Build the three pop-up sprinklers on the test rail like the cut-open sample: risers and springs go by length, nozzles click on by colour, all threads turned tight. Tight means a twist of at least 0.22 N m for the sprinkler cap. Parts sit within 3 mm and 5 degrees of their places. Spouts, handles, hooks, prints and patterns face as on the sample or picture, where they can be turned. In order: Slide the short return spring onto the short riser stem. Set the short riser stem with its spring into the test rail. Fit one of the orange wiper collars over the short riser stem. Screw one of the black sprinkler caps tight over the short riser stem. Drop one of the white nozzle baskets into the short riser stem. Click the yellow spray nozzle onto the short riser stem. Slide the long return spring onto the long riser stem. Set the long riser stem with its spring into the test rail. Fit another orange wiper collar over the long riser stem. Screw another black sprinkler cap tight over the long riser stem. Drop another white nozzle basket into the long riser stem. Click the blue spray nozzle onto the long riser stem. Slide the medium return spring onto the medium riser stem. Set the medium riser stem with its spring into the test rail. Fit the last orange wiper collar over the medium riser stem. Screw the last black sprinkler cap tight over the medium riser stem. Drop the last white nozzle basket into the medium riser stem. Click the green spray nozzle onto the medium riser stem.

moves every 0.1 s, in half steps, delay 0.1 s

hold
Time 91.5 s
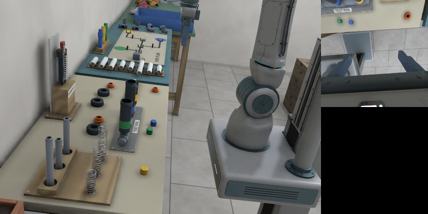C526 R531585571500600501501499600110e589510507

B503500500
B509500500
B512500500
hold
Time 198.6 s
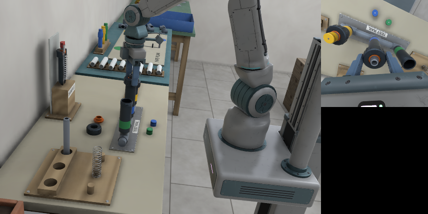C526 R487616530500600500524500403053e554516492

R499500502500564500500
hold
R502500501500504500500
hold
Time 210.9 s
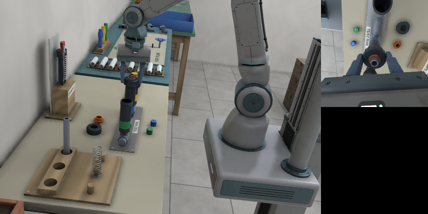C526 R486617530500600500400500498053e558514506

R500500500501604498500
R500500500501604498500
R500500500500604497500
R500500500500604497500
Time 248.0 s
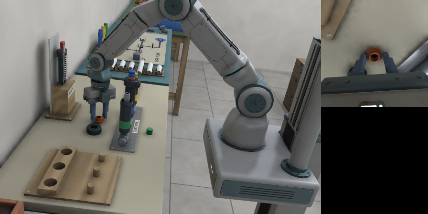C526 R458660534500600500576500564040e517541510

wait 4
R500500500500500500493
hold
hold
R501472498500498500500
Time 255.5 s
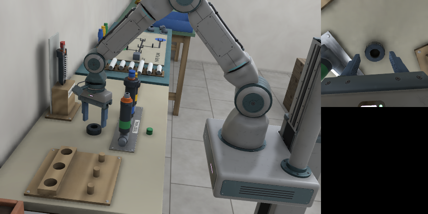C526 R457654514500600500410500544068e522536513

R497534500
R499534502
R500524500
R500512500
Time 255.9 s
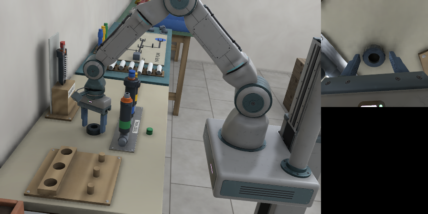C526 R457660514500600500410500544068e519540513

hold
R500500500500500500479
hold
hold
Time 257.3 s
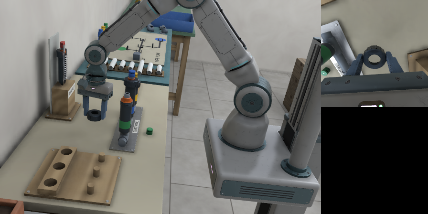C526 R458643514500600500401500515053e528532515

R505442497500462500500
R508444497498462499500
R511444496498462499500
R512444495500462500500
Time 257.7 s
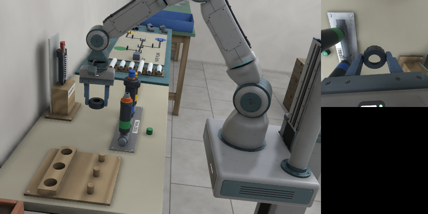C526 R460631513500600500401500487053e535527516

R515444492500462500500
R518446492500462500500
R522448490500462500500
R527450487500462500500
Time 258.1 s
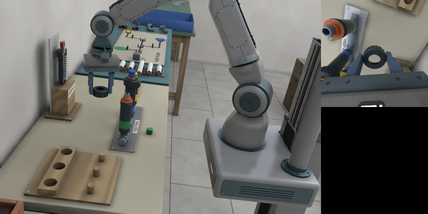C526 R463619511500600500409500459053e542522516

R533454486500462500500
R539464483497462500500
R544470480497462500500
R548476481500462500500
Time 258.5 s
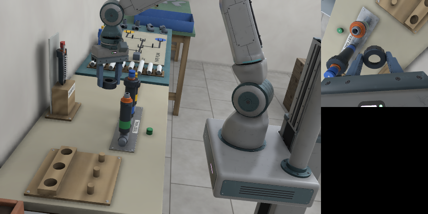C526 R472611508500600500424499435053e552517513

R551480478500462500500
R551490478500464500500
R550498480500468500500
R537512485498480499500
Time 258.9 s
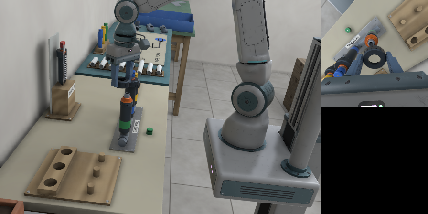C526 R483609504499600500444500417053e563513509

R522522490
R508518497
R503506500500500500500
hold
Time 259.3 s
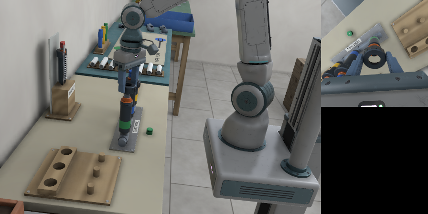C526 R486612502500600500447500415053e564513508

R500498500
hold
hold
R498510499
R498518499
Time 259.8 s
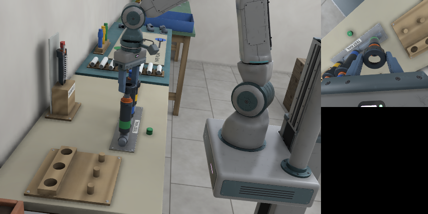C526 R486612502500600500447500415053e563513508

R500522500
R500524500
R500528500
R500532500
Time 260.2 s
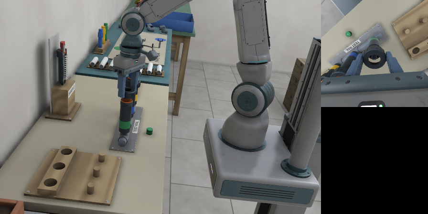C526 R485618502500600500447500415053e560514510

R500528500
R500522500
R500514500
hold
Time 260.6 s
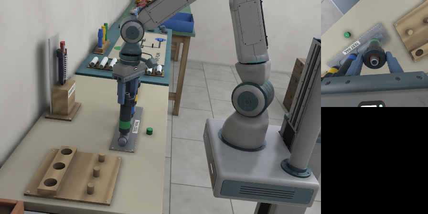C526 R486622502500600500447500415053e558515511

R498506499500500500500
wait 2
R498506499500546500500
R498506499500592500500
R498506499501612498500
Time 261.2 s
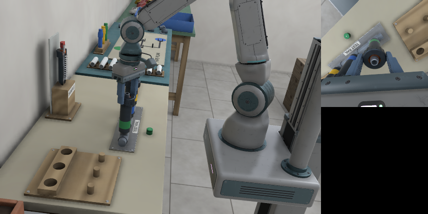C526 R486622502500600500430500429053e558515510

R498506499501614498500
R498506499501614498500
R498506499501614498500
R498506499501614498500
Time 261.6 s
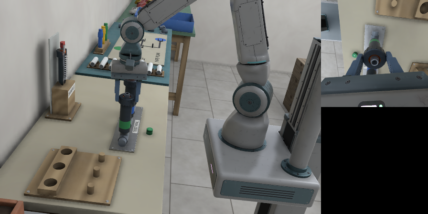C526 R485622502499600500400499504053e558514507

R498506499500614497500
R498504499500614497500
R498504499500612497500
R498504499498612499500
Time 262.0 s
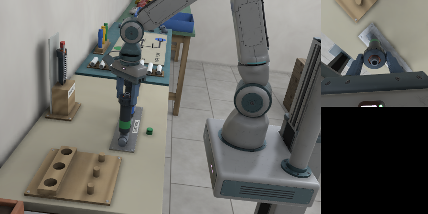C526 R485622502500600501436499577053e558514505

R498504499500614500500
R498504499500614500500
R498504499498614499500
R498504499498614499500
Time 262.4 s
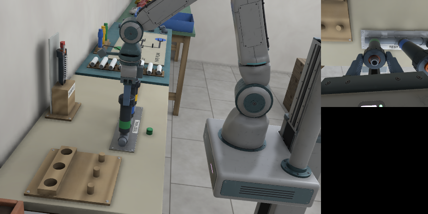C526 R485622502500600500513500599053e558514502

R498504499500614500500
R500504500500614500500
R500502500501614498500
R500502500501614498500
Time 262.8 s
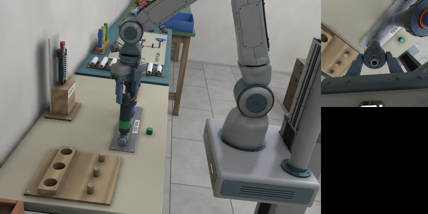C526 R485622503500600500582500557053e558514500

R500502500501614498500
R500502500501614498500
R500502500501614498500
R498502499500614497500
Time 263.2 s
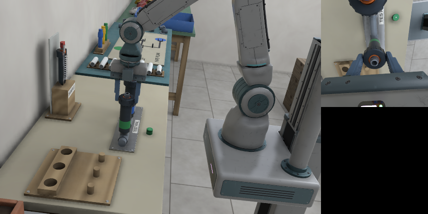C526 R485622503499600500597501477053e558514498

R498502499498612499500
R498502499500612500500
R498500499500604500510
R498500499498566499500
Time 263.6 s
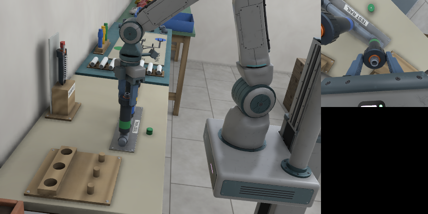C526 R486623502500600500549501413053e558514496

R500500500498526499500
hold
hold
hold
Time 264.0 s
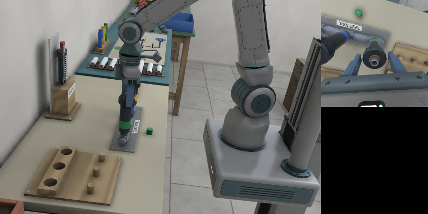C526 R486623502500600500530500405063e557514496

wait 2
R499500502500454500500
R499500502500408500500
R500500500500390500500
R500500500499388502500
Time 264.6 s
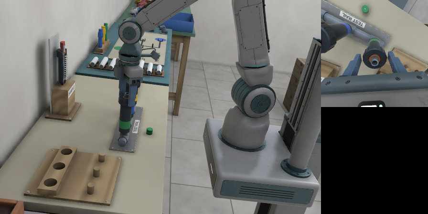C526 R485623503500600500567500426063e557514497

R500500500499388502500
R499500502499388502500
R498500499500388500500
R498500499500390500500
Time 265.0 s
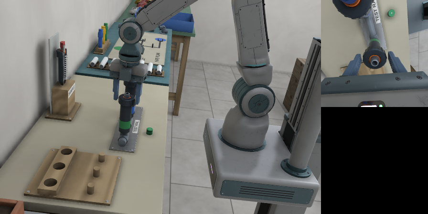C526 R485623503500600500600500500063e557514499

R500500500499390502500
R500500500499388502500
R500500500500388500500
R498500499500388500500
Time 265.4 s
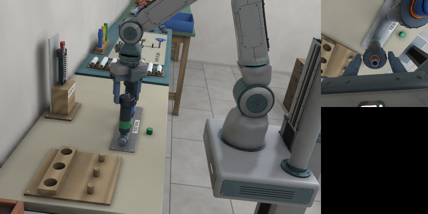C526 R485623502500600500568500574063e557514501

R498500499500388500500
R501498498499388502500
R501500498499388502500
R500500500500390500500
